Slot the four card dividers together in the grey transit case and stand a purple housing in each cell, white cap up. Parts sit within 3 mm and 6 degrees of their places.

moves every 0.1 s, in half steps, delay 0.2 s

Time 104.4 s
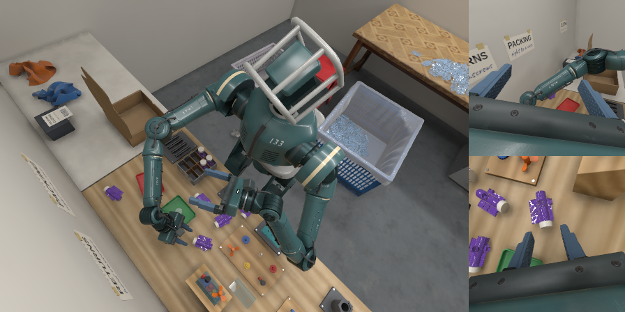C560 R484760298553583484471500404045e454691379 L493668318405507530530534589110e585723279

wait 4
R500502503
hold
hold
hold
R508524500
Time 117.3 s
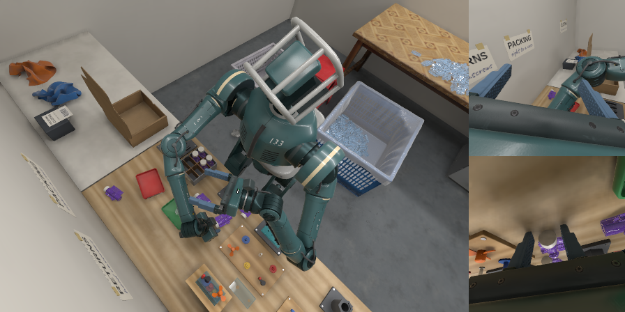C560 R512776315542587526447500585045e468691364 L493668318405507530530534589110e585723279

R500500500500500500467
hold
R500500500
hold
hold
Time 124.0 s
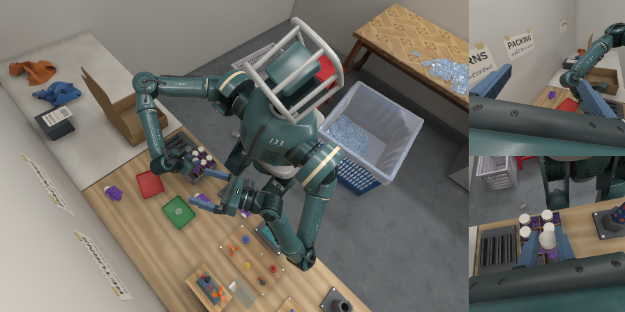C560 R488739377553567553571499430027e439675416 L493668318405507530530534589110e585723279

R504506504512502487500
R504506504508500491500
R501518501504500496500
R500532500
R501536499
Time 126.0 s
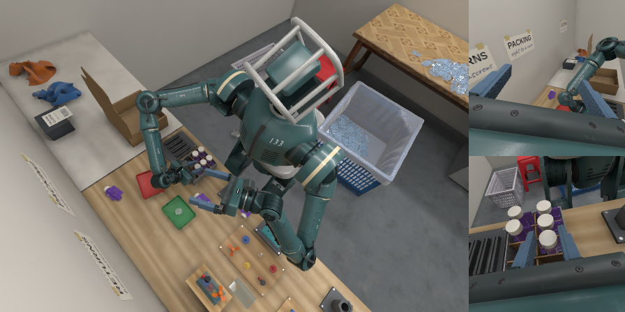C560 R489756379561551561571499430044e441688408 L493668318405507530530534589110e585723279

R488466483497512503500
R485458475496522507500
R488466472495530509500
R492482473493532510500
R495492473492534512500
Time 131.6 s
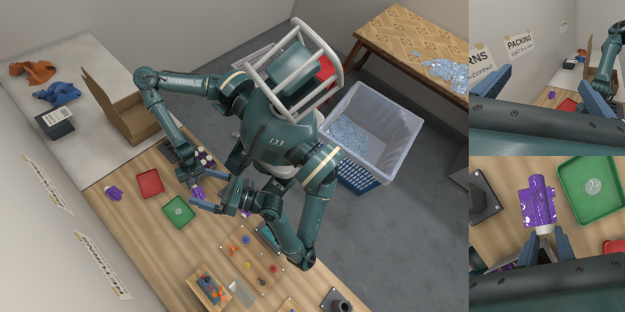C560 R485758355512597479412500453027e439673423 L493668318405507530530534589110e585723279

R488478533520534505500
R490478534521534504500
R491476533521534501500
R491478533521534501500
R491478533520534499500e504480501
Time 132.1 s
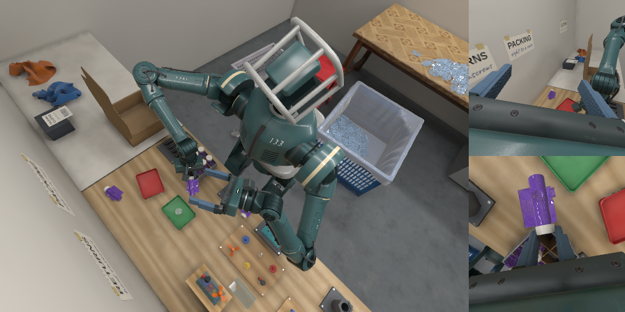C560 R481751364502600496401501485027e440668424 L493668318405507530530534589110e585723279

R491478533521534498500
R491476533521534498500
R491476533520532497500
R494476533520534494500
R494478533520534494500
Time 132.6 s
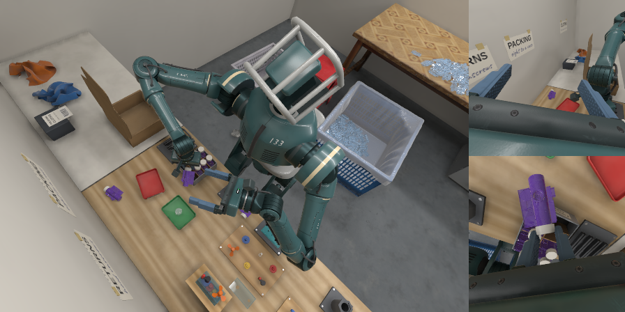C560 R478745372504599514401502517027e440664427 L493668318405507530530534589110e585723279

R495476531518534492500
R495476531520534491500
R495478531518534489500
R495482528517532488500
R497486527517532488500
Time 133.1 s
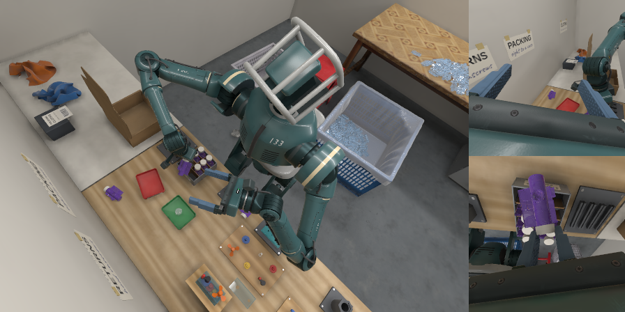C560 R477739380516595526410502544027e441664432 L493668318405507530530534589110e585723279

R497492524517532488500
R499506518512528490500
R500516511508520491500e502506507
R502514504504510496500
R500506500
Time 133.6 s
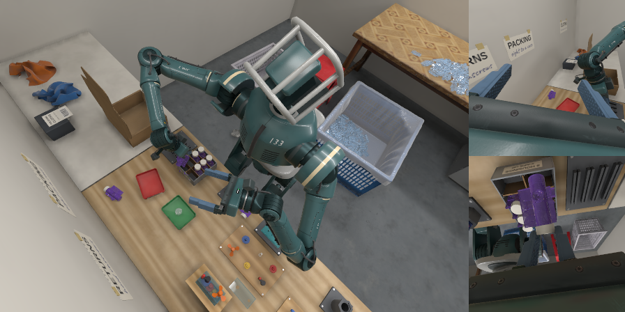C560 R476737387535588532428503570027e442666440 L493668318405507530530534589110e585723279

R500502500500500500500
R500500500
R500500500501500499500
R501500501505500494500
R503502503512500487500
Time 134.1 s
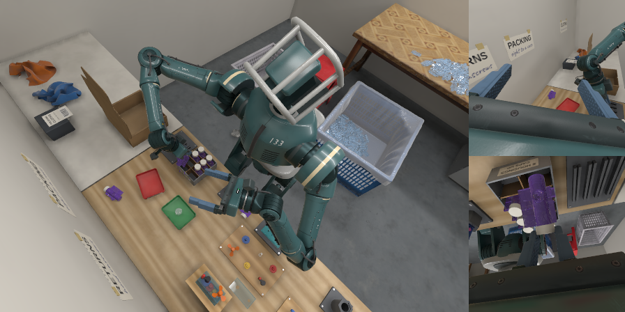C560 R476739387537587533430503572027e442666440 L493668318405507530530534589110e585723279

R504504504518500481500
R506504503520500478500
R507504504522498477500
R506504505523498475500
R506504505523500475500
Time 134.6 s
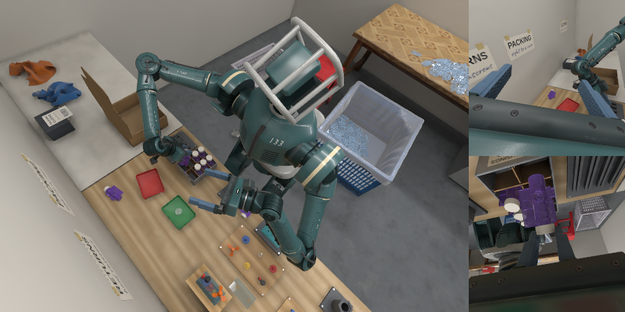C560 R477739388550573546431503572027e440669432 L493668318405507530530534589110e585723279

R504502504523500475500
R504502504523500478500
R504502504521500481500
R503502503515500484500
R501504501511500488500
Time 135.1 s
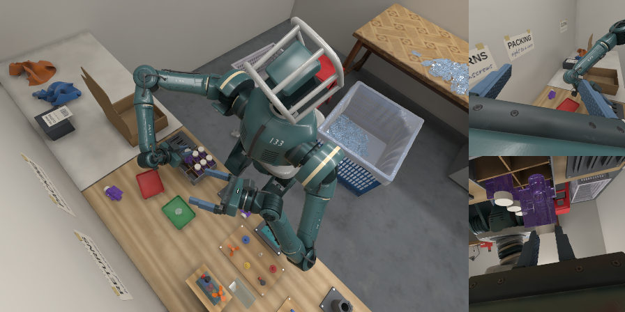C560 R479740390563551559431501572027e439674423 L493668318405507530530534589110e585723279

R501516501
R500532500
R501536499
R503534497e501512482
R501532499
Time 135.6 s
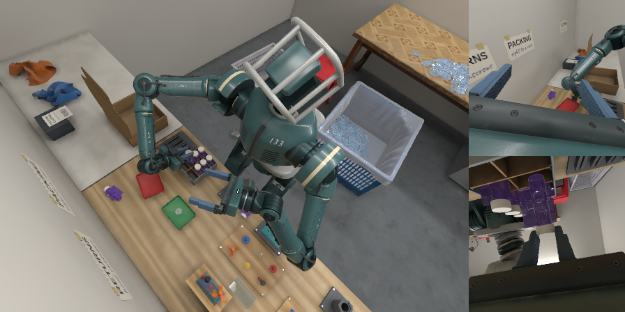C560 R479745390565544561431501572027e439679419 L493668318405507530530534589110e585723279

R499532499
R499532501
R499530501
R499522501
R500514500
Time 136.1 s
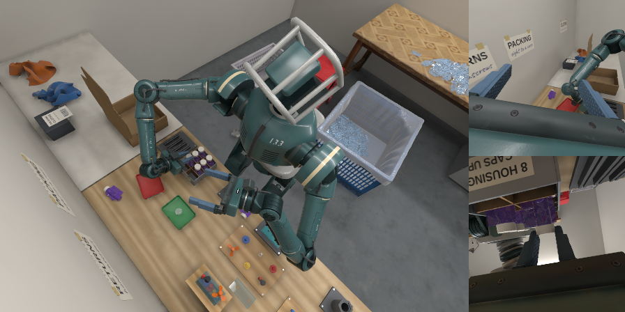C560 R479754390565544561431501572027e440682416 L493668318405507530530534589110e585723279

hold
hold
hold
R500500500500500500518 L508508488497500497500
L518518478494500495500
L526526469493500493500
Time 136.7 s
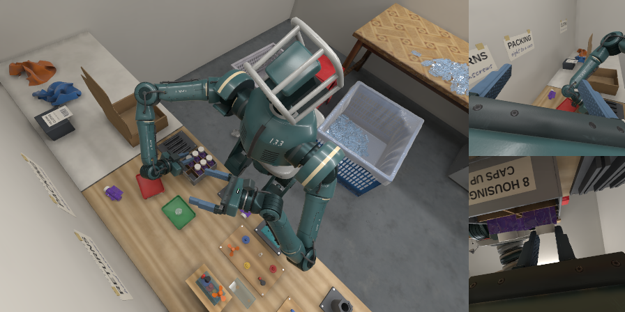C560 R479755390565544561431501572027e440683415 L493668318405507530530534589110e585723279

L530530465491500492500
L531532461491500489500
R499496499 L533532459491500489500
R490478490496498504500 L533532459493500488500
R485460475490498510500 L533534459493500488500
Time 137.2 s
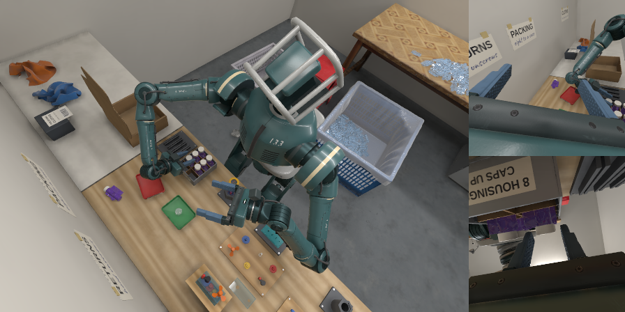C560 R479755390565544561431501572045e440683415 L500675309406516529533538587110e602721276

R507460449486498515500 L533534459491500486500
R536476427484498518500 L533534459492500485500
R557494419484498518500 L533532459495498485500
R568508418485498516500e512492432 L531532458495498485500
R572512420485498513500e517496423 L533534459497498483500
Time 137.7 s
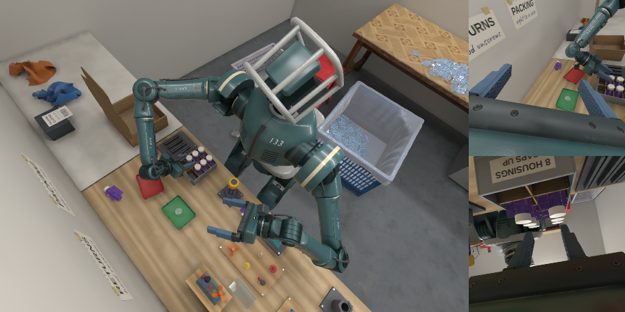C560 R482748378558558557430501571045e440677409 L509683299408530527538539584110e616717277

R574512421486500515500e522496424 L533534459497498483500
R577512421486500515500e526496426 L533534459498498482500
R575512422486498515500 L534534461498498482500
R575508422485498513500 L534534461501498482500
R577506424484500515500 L534534461501496482500
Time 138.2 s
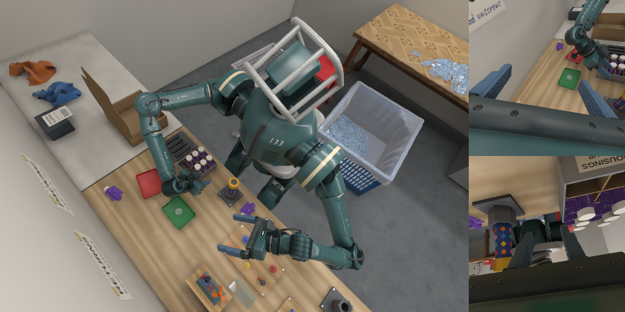C560 R502751357549572550428501570045e447676388 L518692288414544525542535584110e626713278

R578506425484500515500 L533532459501496482500
R580506427486498515500 L534532461502496480500
R578506428486498515500 L534532461505496480500
R580504429485498513500 L535532459505496480500
R578508428484500515500 L534532461506496481500
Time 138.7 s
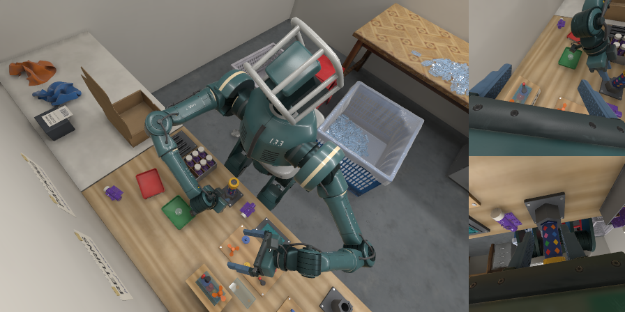C560 R520753339539582541427501568045e458675372 L526700279421556523544528585110e632709279

R573516434484500515500 L534532461506496481500
R548530455484498515500 L534532461506496481500
R522538477486498512500 L536532462509494481500
R505528491493500507500 L534532463511494483500
R501512499 L531530464511494483500
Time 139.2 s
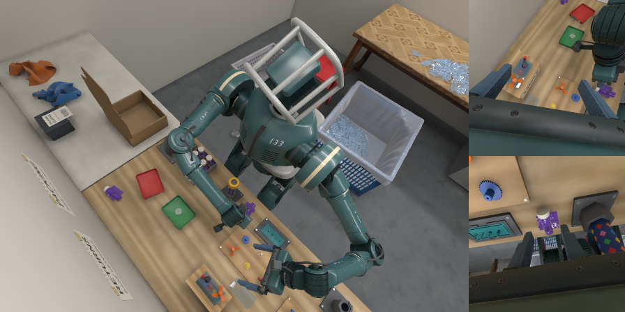C560 R539756323527592530426500567045e476675356 L535708269430567524545515588110e636705280

L526526469509496484500
L519516480507496490500
L511508488503498494500
hold
hold
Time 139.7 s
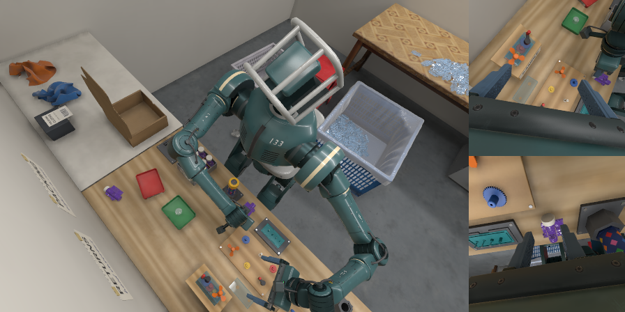C560 R540760322524593527426500567045e478675355 L543715260438574528542501591110e638702279

hold
R503526506499500501500
R506552511
R507562512
R506556511499500501500e501550501
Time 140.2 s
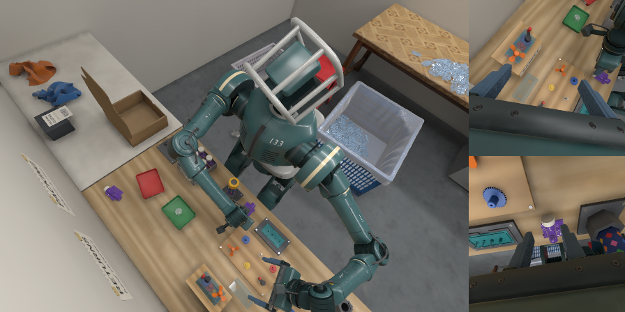C560 R540764323524594526425500567045e479678355 L543715260439574528542500591110e638702279

R506546508
R504536507e502540504
R503520503 Le500502503
hold
hold
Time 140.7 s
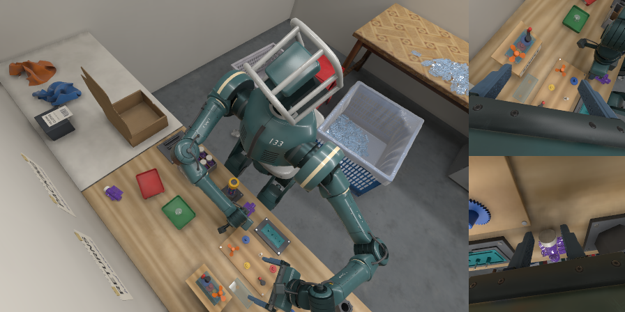C560 R542776325523594526425500567045e479688355 L543715260439575528542500591110e638702279

R500500500500500500460 L500500500
R500500500500500500460
R500500500500500500460
R500500500500500500466
hold
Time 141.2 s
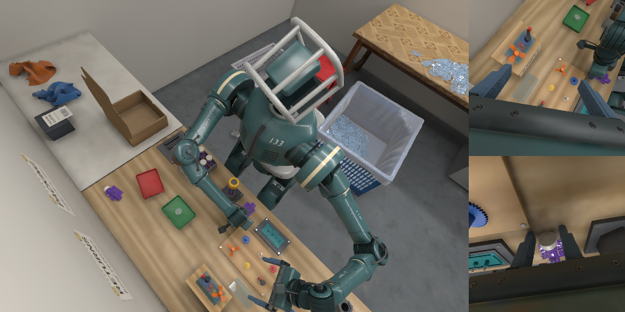C560 R542776325523594526425500567030e479688355 L543716260439574528542500591110e637703279

hold
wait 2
R491478495499494501500
R483456489497488503500
R475438482494480503500
R471430481492472506500
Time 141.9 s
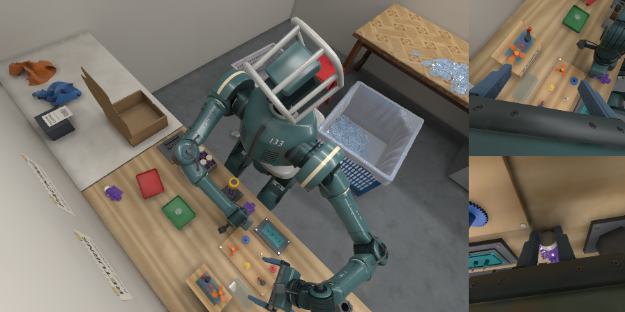C560 R541773324522594526424500564027e479685355 L543716260439574528542500591110e637703279

R470438483489468506500
R471454484488464507500
R473468488488462507500
R476474491486464506500
R477478489485464505500
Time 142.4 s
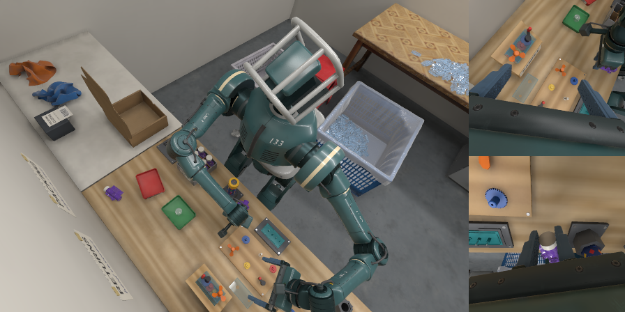C560 R534759320512597522411501545027e477675356 L543716260439574528542500591110e637703279

R477480489486464503500
R478482491486464503500
R479484494484464502500
R477486498484462502500
R477486501486464500500
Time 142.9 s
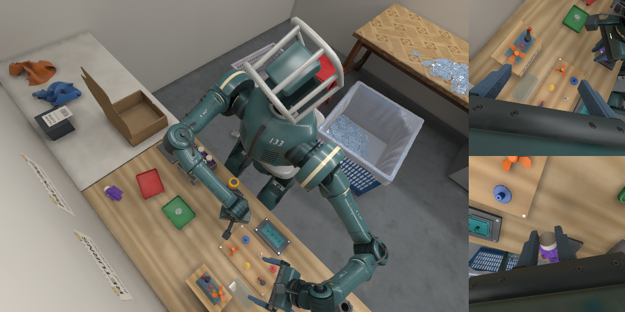C560 R527753317501600510400501510027e474668358 L543716260439574528542500591110e637703279

R477486504486464498500
R478486506486464498500
R478486509486464498500
R478488512486462498500
R476490516487462496500
